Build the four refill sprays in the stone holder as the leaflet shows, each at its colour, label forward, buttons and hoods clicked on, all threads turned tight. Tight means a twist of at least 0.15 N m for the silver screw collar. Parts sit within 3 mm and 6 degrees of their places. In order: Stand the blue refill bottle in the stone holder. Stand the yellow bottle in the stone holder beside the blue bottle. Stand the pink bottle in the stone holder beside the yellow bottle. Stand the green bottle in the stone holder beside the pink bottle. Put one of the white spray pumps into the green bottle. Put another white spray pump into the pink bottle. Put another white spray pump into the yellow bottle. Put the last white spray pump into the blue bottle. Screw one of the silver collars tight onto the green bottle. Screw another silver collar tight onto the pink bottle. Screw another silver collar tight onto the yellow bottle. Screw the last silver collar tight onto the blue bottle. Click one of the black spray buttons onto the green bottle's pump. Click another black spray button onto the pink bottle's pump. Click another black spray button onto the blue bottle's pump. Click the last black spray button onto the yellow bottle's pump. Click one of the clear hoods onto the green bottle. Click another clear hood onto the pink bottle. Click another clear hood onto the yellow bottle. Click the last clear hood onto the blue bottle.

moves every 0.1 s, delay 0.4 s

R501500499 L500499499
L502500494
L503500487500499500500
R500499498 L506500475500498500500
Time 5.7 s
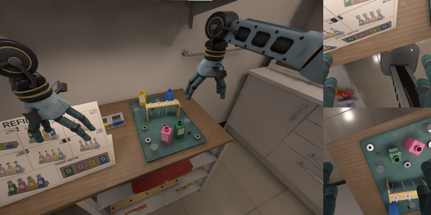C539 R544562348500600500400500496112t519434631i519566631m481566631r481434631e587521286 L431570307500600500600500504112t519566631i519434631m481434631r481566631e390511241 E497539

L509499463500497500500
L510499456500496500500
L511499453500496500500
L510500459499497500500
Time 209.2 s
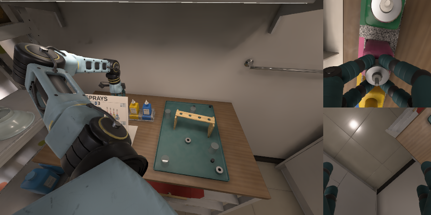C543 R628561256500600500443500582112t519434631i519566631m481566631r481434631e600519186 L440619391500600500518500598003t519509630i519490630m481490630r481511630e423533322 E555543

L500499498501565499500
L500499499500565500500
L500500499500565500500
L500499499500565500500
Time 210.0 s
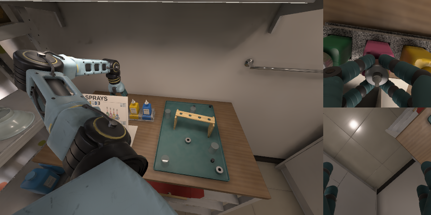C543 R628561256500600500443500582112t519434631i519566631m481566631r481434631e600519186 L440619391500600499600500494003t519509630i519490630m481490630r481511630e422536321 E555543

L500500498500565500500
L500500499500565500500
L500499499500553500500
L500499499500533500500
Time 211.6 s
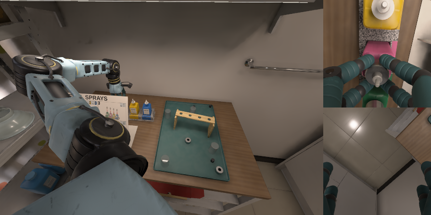C543 R628560256500600500443500582112t519434631i519566631m481566631r481434631e600519186 L440619391500600500496500400006t519511630i519488631m481488631r481512631e420539321 E555543

L500499498500496500500t499502500i500499500m500499500r500502500
L500499498500478500500
L500499498500457500500t500499500r500499500e500500500
L500499499500442500500t500499500
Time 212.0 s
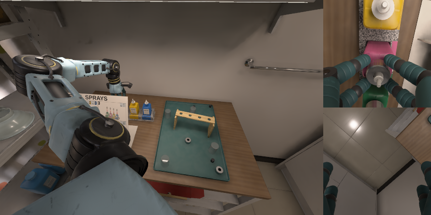C543 R628560256500600500443500582112t519434631i519566631m481566631r481434631e600519186 L440619391500600500496500400018t519517630i519483631m481483631r481517631e420539321 E555543

L500499499500436500500t500499500
L500499499500435500500t500500501
L500499499501435500500
L500498499501434500500
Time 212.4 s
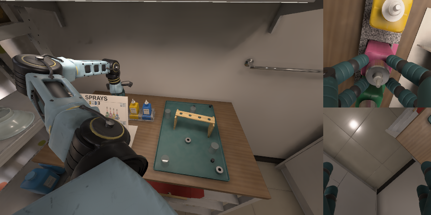C543 R628560256500600500443500582112t519434631i519566631m481566631r481434631e600519186 L440619391500600499518499402021t518519630i519481631m481481631r481520631e421538321 E555543

L499498498500434500500e501498500
L499499498500434500500
L500499499500435500500
L500499499500435500500
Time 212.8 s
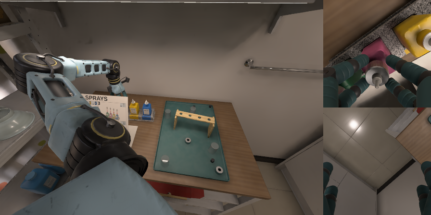C543 R628561256500600500443500582112t519434631i519566631m481566631r481434631e600519186 L440619391500600500581500442021t518519631i519482631m481482631r481519631e421537321 E555543

L500499499500434500500
L499499498500434500500
L500498498500434500500e502497501
L500498498500434500500
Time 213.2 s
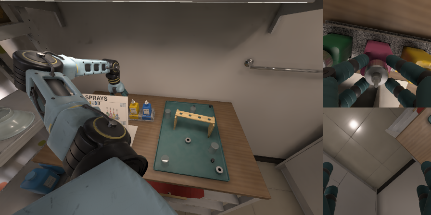C543 R628560256500600500443500582112t519434631i519566631m481566631r481434631e600519186 L440619391500600500599500517021t518519631i519482631m481482631r481519631e422536321 E555543

L500499498500434500500
L500499499500435500500
L500499499500435500500
L500499499500434500500e503497502
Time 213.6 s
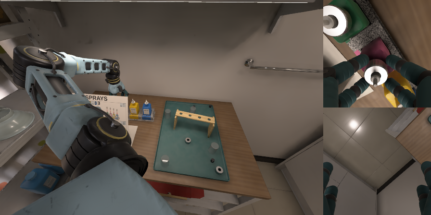C543 R628560256500600500443500582112t519434631i519566631m481566631r481434631e600519186 L440619391501600500557500582021t518519631i519482631m481482631r481519631e423534322 E555543

L500499499499434500500
L500499499500434500500
L500499499500435500500
L499499498500435500500
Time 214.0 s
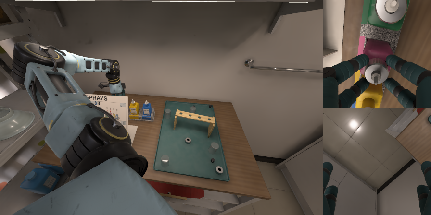C543 R628560256500600500443500582112t519434631i519566631m481566631r481434631e600519186 L440618391500600500473500596021t518519631i519482631m481482631r481519631e424532322 E555543

L500498498500438499500
L500498498500456499500
L500499499500477500500
hold
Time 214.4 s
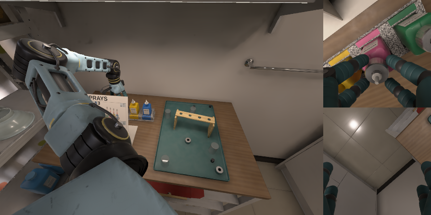C543 R628561256500600500443500582112t519434631i519566631m481566631r481434631e600519186 L440619391500600500418500557021t518519631i519482631m481482631r481519631e425530323 E555543

hold
hold
L499499498
Lt500495500i500504501m500504501r500496501
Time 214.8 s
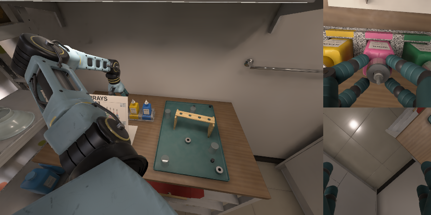C543 R628561256500600500443500582112t519434631i519566631m481566631r481434631e600519186 L440618391500600500400500502021t518519631i519482631m481482631r481519631e427528323 E555543

Li500504501
Lt500494500i500505500r500496500
Lt500494500i500506500m500505500r500494500
Lt500494500i500507500m500506500r500494500
Lt500500499m500506500
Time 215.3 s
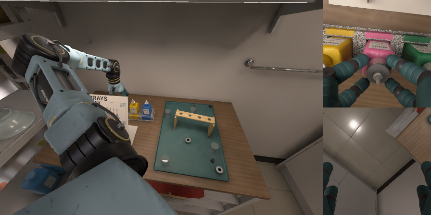C543 R628561256500600500443500582112t519434631i519566631m481566631r481434631e600519186 L439618391500600500400500502020t518518631i519482631m481482631r481518631e427528323 E555543

Lt500501499i500501499m500507499r500500499
Lm500508499r500500499
Lt500496499i500506498m500505498r500494498
Lt500491497i500513495m500511495r500487495
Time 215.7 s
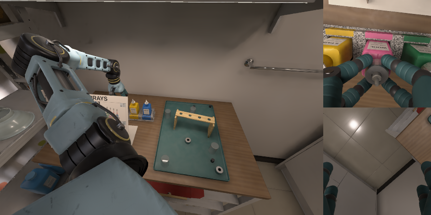C543 R628561256500600500443500582112t519434631i519566631m481566631r481434631e600519186 L439618391500600500400500502009t518512632i519487632m481486632r481513632e427528323 E555543

Lt500488496i500518493m500515492r500482493
Lr500483493
L500499499500512500500t500490496m500515493
L500500499500533500500
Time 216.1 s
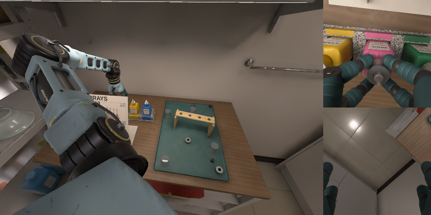C543 R628561256500600500443500582112t519434631i519566631m481566631r481434631e600519186 L439618391500600500400500502010t518514631i519488631m481489632r481514632e427528323 E555543

L500500499500552500500e494510499
L500500498500562500500i500516492m500515493r500483493
L499500498500566500500t499490496i500517492m500516492r500482492
L500500499501567500500
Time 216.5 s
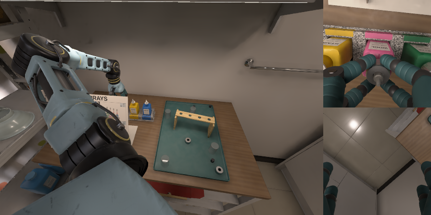C543 R628561256500600500443500582112t519434631i519566631m481566631r481434631e600519186 L439618391500600500400500505004t519511631i519491631m481491631r481511631e427528323 E555543

L500500499501567500500
L500500499500567500500
L500500499500567500500
L500500499500567500500
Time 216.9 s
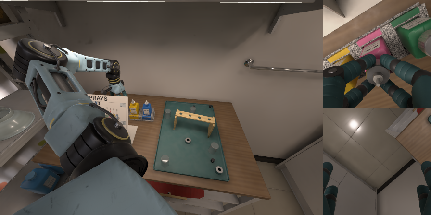C543 R628561256500600500443500582112t519434631i519566631m481566631r481434631e600519186 L440619391500600500425500566004t519511631i519491631m481491631r481511631e425531323 E555543

L500500499501567500500e495508498
L500500498501567500500
L500500499501560500500
L500500499500547500500
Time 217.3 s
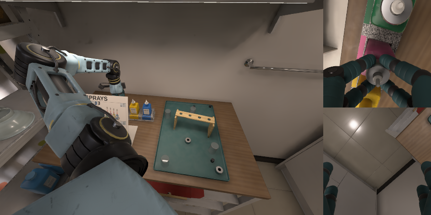C543 R628561256500600500443500582112t519434631i519566631m481566631r481434631e600519187 L440619391500600499496501600003t519510631i519491631m481491631r481511631e424533323 E555543

L500500499500536500500
L500500499500530500500
L500500499500528500500
L500500499500528500500
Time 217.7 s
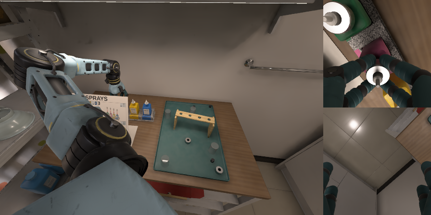C543 R628561256500600500443500582112t519434631i519566631m481566631r481434631e600519187 L440619391500600500568500574003t519510631i519491631m481491631r481511631e422535322 E555543

L500500499500527500500
L500500499501527500500
L500500499501527499500
L500500499501527499500
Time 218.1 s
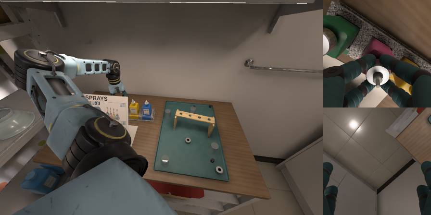C543 R628561256500600500443500582112t519434631i519566631m481566631r481434631e600519187 L440619391500600500591500541003t519510631i519491631m481491631r481511631e422536322 E555543

L500500499500527500500
L500500499500528500500
L500500499500528500500e498505499
L500500499500528500500
